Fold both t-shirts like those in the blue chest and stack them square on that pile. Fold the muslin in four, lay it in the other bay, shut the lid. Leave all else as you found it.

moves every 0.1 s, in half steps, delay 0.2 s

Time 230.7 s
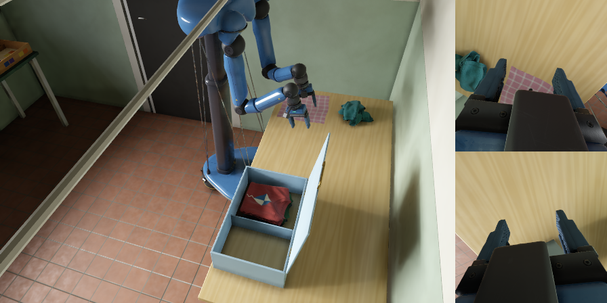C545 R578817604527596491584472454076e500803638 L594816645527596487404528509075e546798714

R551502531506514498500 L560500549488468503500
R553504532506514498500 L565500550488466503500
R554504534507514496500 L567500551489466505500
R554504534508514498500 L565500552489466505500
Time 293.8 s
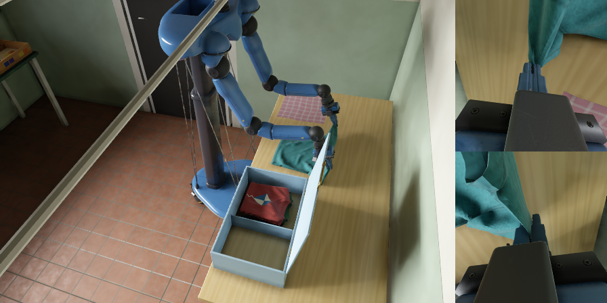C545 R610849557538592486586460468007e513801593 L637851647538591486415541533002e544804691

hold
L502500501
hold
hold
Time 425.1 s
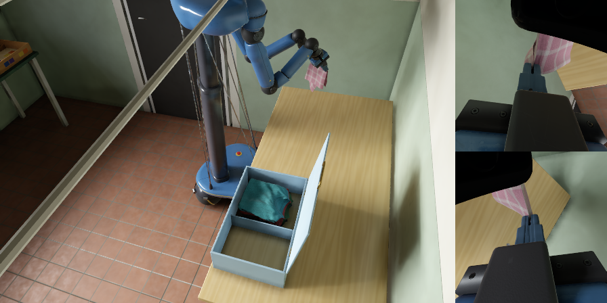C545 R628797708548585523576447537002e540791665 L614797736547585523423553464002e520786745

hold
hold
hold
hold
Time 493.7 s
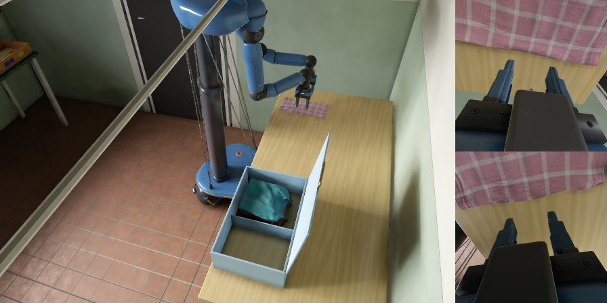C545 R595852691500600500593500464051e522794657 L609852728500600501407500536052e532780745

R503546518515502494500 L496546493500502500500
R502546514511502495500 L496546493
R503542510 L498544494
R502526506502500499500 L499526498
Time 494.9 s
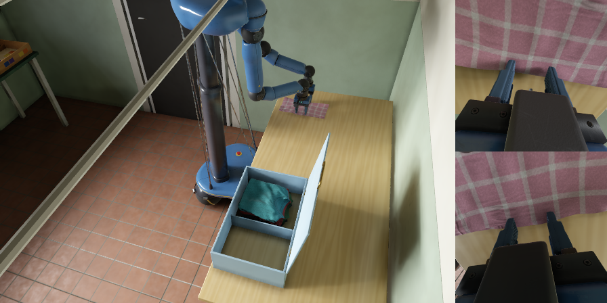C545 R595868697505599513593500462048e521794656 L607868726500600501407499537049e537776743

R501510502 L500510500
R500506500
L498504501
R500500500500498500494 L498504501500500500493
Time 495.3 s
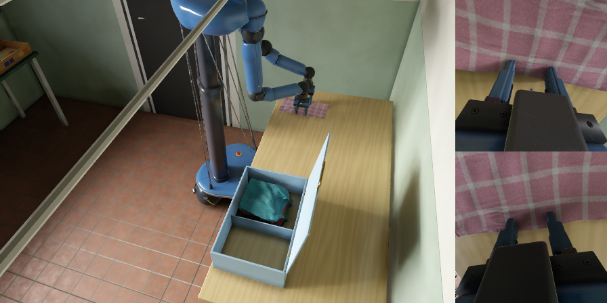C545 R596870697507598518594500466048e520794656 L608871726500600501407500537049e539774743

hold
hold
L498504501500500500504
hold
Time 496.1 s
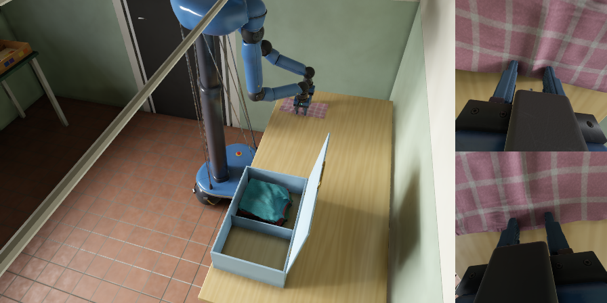C545 R596870697507598518594500467038e520794656 L608871726500600500407500537043e539774743

hold
hold
hold
R500500500500500500494 L498504501500500500494
hold
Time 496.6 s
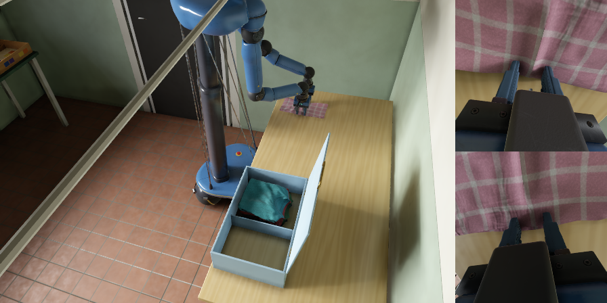C545 R596870697507598518594500467038e520794656 L608871726500600500407500537038e539774743

hold
hold
hold
hold
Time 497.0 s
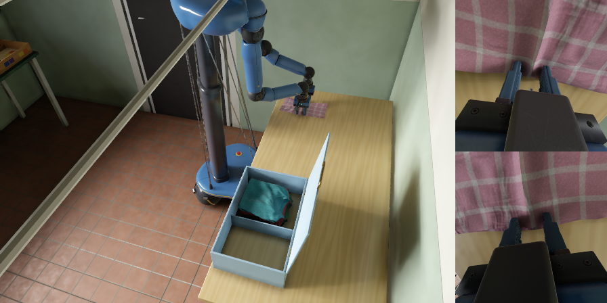C545 R596870697507598518594500467037e520794656 L608871726500600500407500537032e539775743

R502502499500500500495 L498504501500500500494
hold
hold
hold
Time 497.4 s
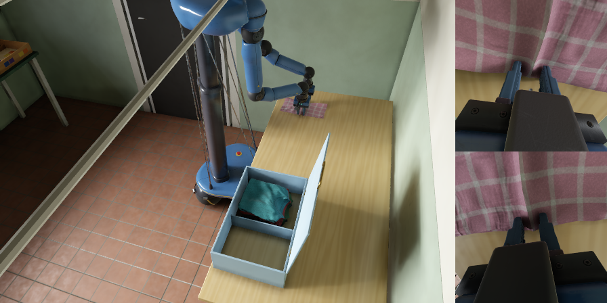C545 R596870697507598518594500467027e520794656 L608871726500600500407500537032e539775743

hold
hold
R500500500500500500494 L498504501500500500495
hold
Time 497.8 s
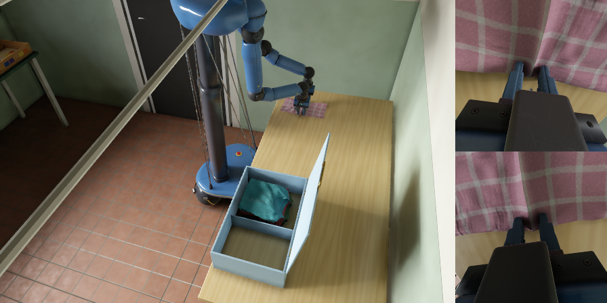C545 R596870697507598518594500467027e520794656 L608871726500600500407500537026e539775743

hold
hold
hold
hold
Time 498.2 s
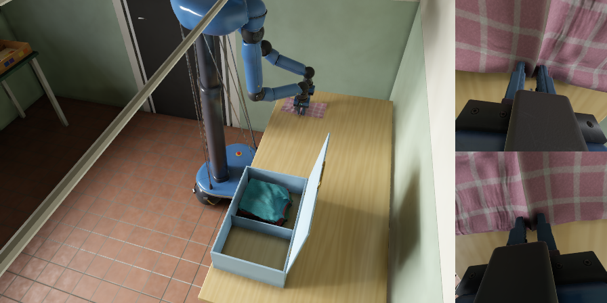C545 R596870697507598518594500467021e520794656 L608871726500600500407500538022e539775743

R500502500500500500495 L498504501501500502493
hold
L498504501500500500500
L498504501500500500504
hold
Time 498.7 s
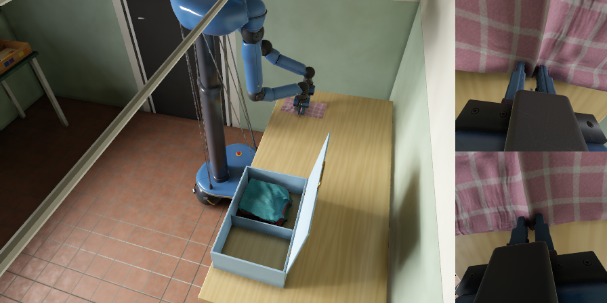C545 R596870697507598518594500467016e520794656 L608871726500600500407500538022e540774743

hold
R500500500501500502494 L498504501500500500495
hold
L498504501500500500494
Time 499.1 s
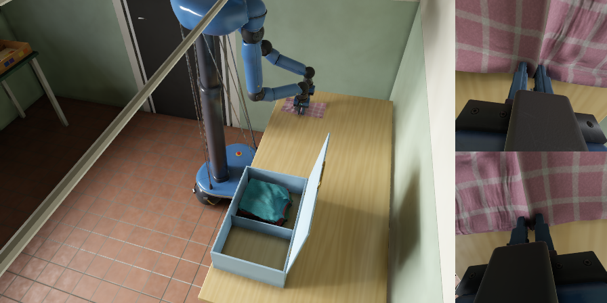C545 R596870697507598518594500467016e520794656 L608871726500600500407500538016e539774743

hold
R500502500500500500497 L497504503500500500496
hold
R500500500498500501503
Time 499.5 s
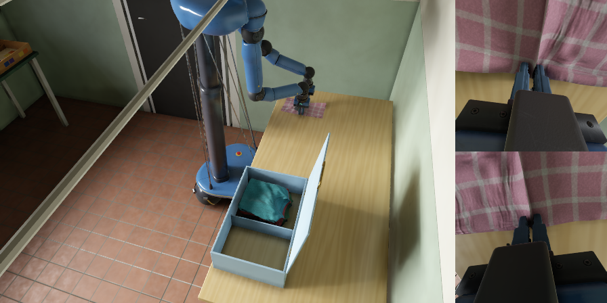C545 R596870697506598519594500467005e521794656 L608871726500600500407500538010e539774743

R500500500498502501495 L498504501501500502495
L498504501501500502495
R500500500500500500500
hold
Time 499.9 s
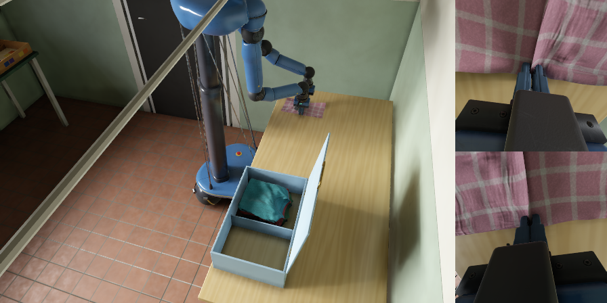C545 R596870697506598518594500466006e521794656 L608871726500600500407500538007e539774743

hold
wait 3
R500490500 L498494501
R499480498498500499500 L498482501
R499472498 L496474501500500500500
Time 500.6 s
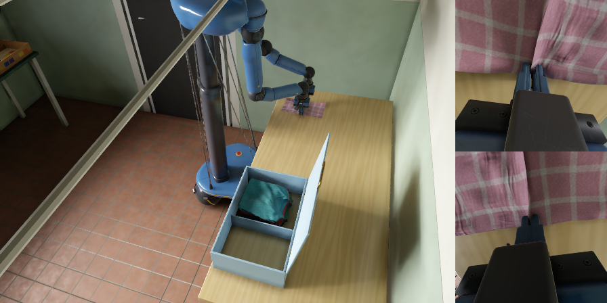C545 R596870697506598518594500466003e521794656 L608871726500600500407500538007e539774743

R500468500498500501500 L496470501499500498500
R500468500496502501500 L498466501
R500468500496502499500 L500468500
R500472500 L500472500
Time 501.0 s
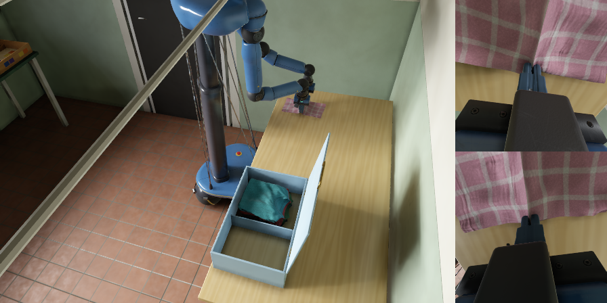C545 R596864697507598516594499466003e520795655 L607864726501600500407501538002e533779744

R499476498498500501500 L500474500499500498500
R499486498 L500486500
hold
hold
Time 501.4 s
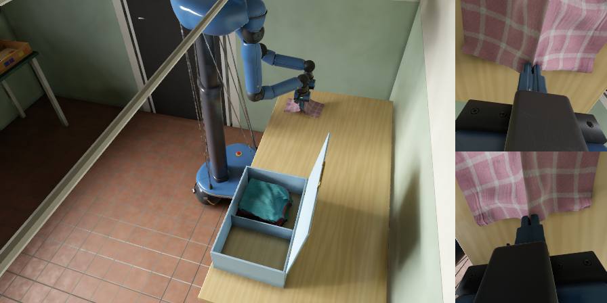C545 R596858697507599514594498465003e519795655 L607858726502600499407502538002e531780745

hold
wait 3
L502500501
hold
hold
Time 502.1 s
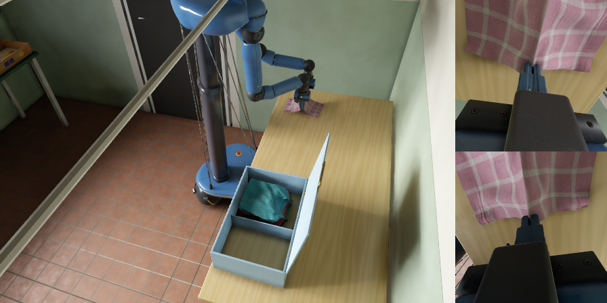C545 R596858697507599514594498466003e519795655 L607858726502600499407502538002e531780745

L498500501
R500494500499500498500 L498496501
R500476500498500494500 L500476500499500496500
R501454498495500491500 L500454500497498490500
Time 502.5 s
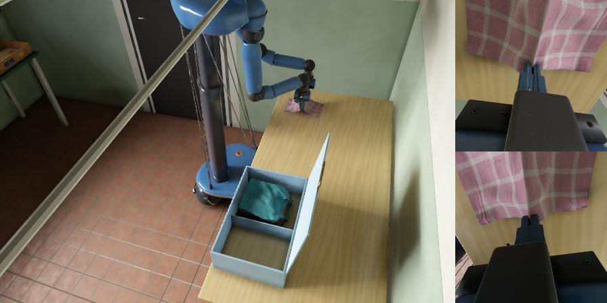C545 R596858697507599514594498466003e519795655 L608859726502600499407502538002e531780745

R501442498495498489500 L498442501497496488500
R502440499495498489500 L499438502497496488500
R506440498495500489500 L501438502496496487500
R508438498494498487500 L501438502494494487500
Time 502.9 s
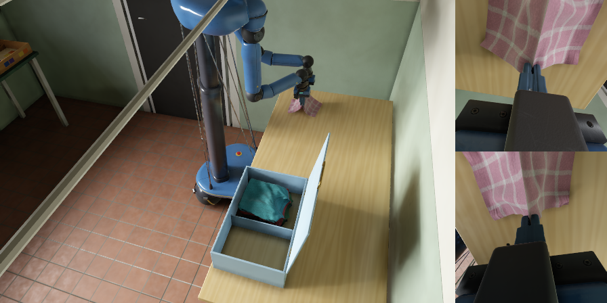C545 R596849697513598512594492466003e517795654 L608850726507600497407508536002e526783746

R508440500494492487500 L503438503496490487500
R511440501494488487500 L504440505498486486500
R518440503496484487500 L504440507498482486500
R524438505495478485500 L503440510498478486500
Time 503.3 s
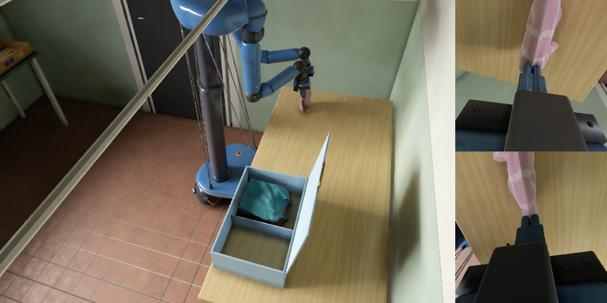C545 R598836697522597508593482470003e516795654 L608836726518598494407519531002e520787748

R531440507495476485500 L506440513498474486500
R538442508496476487500 L506442515498474486500
R540446509498476486500 L508446514498476486500
R541448511497474484500 L508450514498476486500
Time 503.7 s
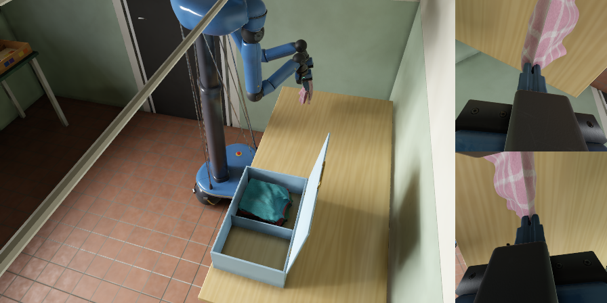C545 R603822698531595509594470485003e519795655 L609822728529595497406530515002e517788749

R539452512498474486500 L508452514500474487500
R535456513499476488500 L506456513500474487500
R535458513499476488500 L508458512503474489500
R534460515501474489500 L508462512503474491500
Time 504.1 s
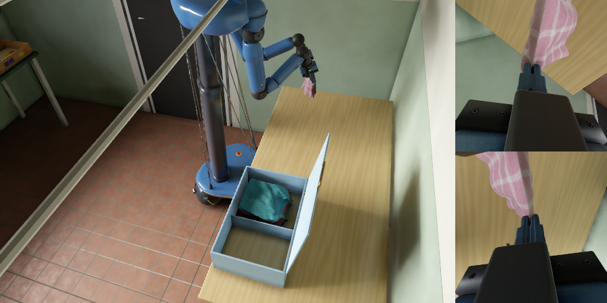C545 R612811700539591515592460504003e526794659 L611811731540592502408540496002e516788748

R534466515502476491500 L507466510502476493500
R534470515502478491500 L509470510502476493500
R532470516502478491500 L509472510504478493500
R529474514500480492500 L507474508502478493500
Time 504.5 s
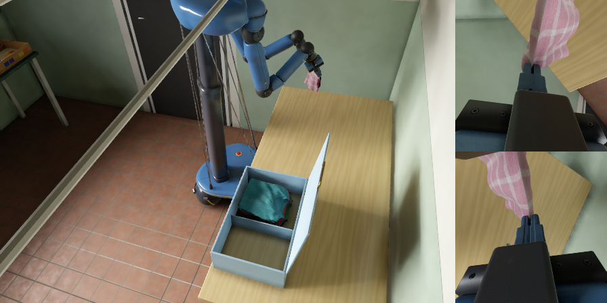C545 R619802703542588523586453521003e533793662 L612802734545589511414546479002e518787747

R527478515500482494500 L506478507502480493500
R525480514502484493500 L506482507502484493500
R515488508501490496500 L506488505501490496500
R505496503
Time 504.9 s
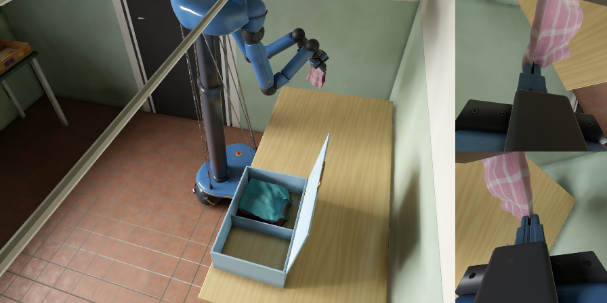C545 R626796707543585530579449534003e540791664 L614797736547586521421552466002e520786745

L498500501
hold
hold
hold
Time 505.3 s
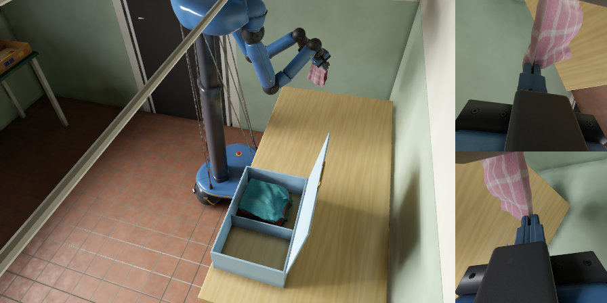C545 R628795708543584532576447537003e542791664 L615795736548585523424553463002e521786744

hold
hold
hold
L498498501
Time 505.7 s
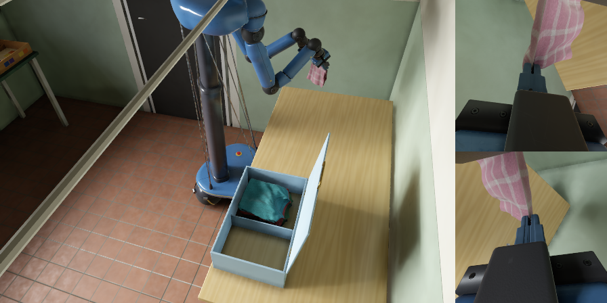C545 R628795708543584532576447537003e542791664 L615795736548585523424553463002e521786744

hold
hold
hold
hold
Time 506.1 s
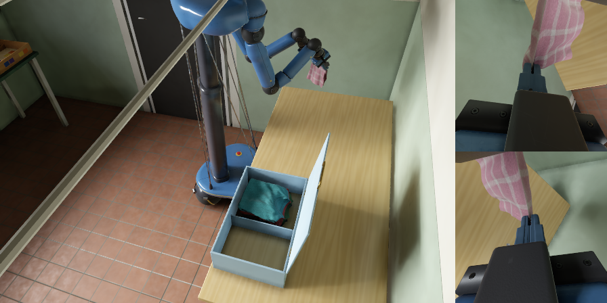C545 R628795708543584532576447537003e542791664 L615795736548585523424553463002e521786744

hold
hold
hold
hold
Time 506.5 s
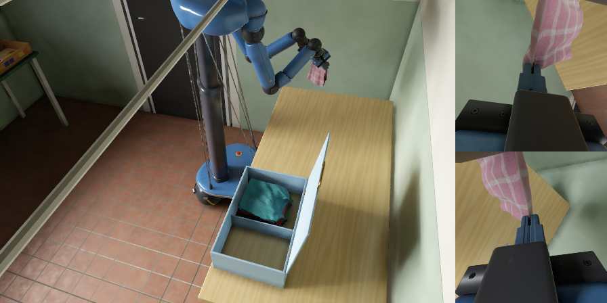C545 R628795708543584532576447537003e542791664 L615795736548585523424553463002e521786744

hold
B499499499
B498496497
B496492494
B494489492
B492486490
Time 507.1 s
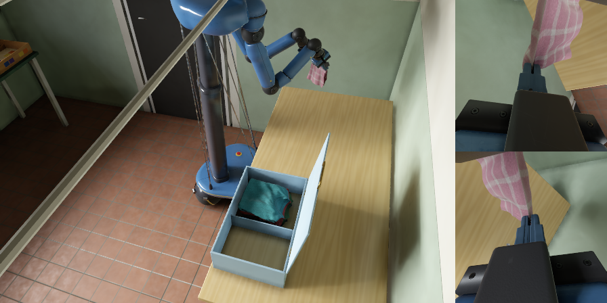C545 R628795707543584532577447536003e541791663 L615795735548585522424553463002e521786744

B490483487
B489480485
B487478483
B486476481
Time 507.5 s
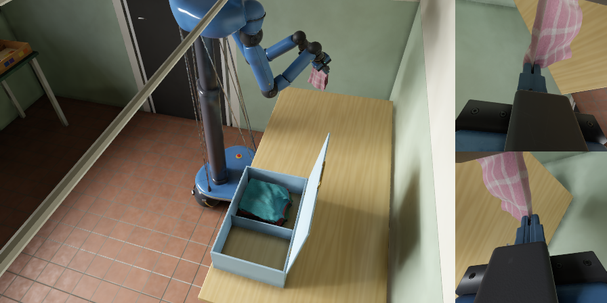C545 R627795693544584530578447534003e538791651 L614795722549585521422553466002e521786732

B484473479
B483470477
B481468476
B480466474
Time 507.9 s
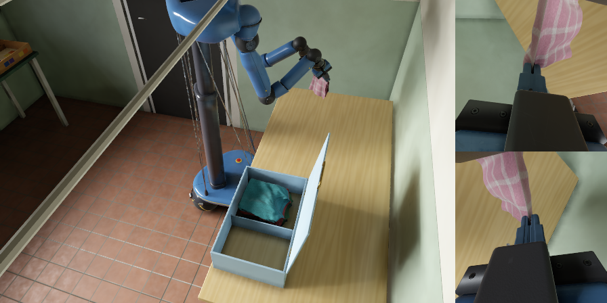C545 R624795675546584528580447529003e534791639 L613795704550585518421553470002e520786721

B479464472
B478463471
B476461470
B475459468
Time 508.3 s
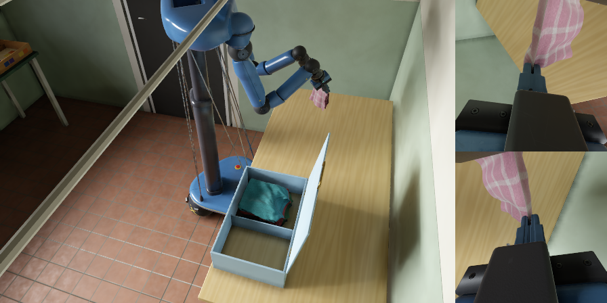C545 R617795646548584524582447523003e525791618 L609795676551585514418553477002e518786701

B475458467
B474457467
B474456466
B473455465
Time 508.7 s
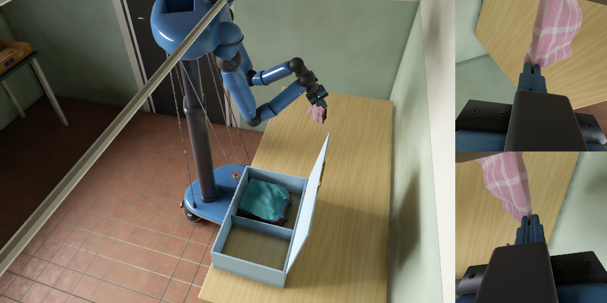C545 R607795613550584520584447515003e512791594 L601795644552585509417553485002e513786677

B473455465
B473455465
B473454465
B473454465
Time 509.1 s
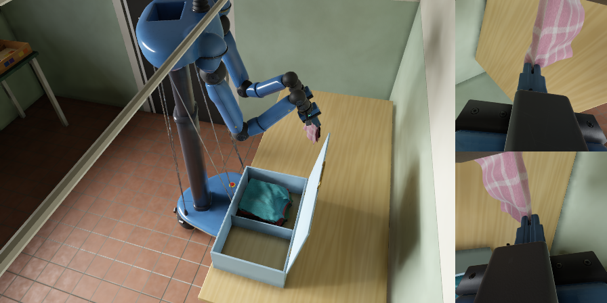C545 R591795577552584514585447506003e495791569 L589795608553585503415553494002e505786651

B473455465
B473456465
B473456466
B474457467
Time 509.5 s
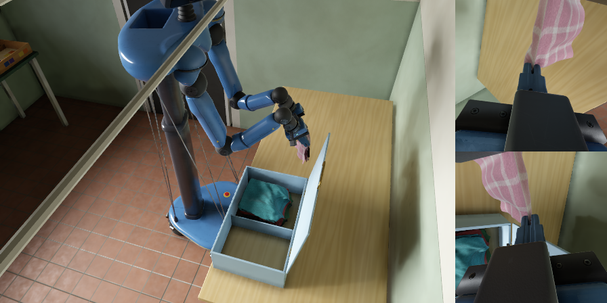C545 R571795543553584508585447497003e475791545 L573795574553585498415553503002e494786626

B475458468
B476459468
L501500502 B477461470
B478463471
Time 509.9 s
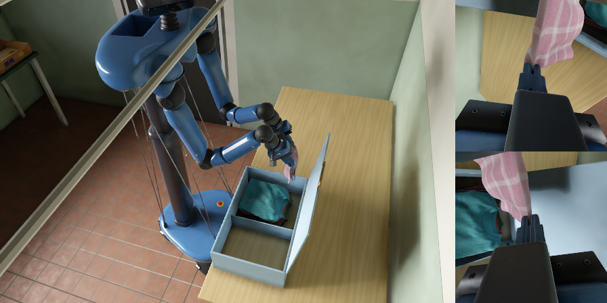C545 R549795513554584503584447488003e453791525 L554795544553585492416553512002e481786603

B479464472
R501498502 B480466474
B481469476
B483471477
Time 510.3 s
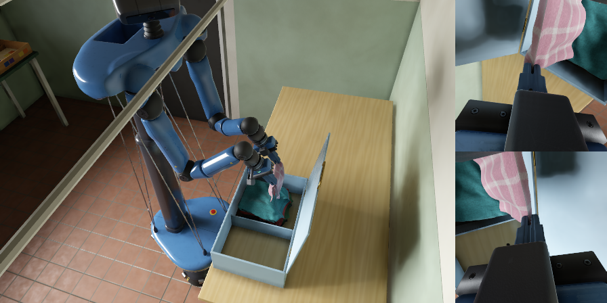C545 R527795488554584498582447480003e433791509 L535795519552585487418553520002e467786585

B485473479
B486475482
B487478484
B489481485
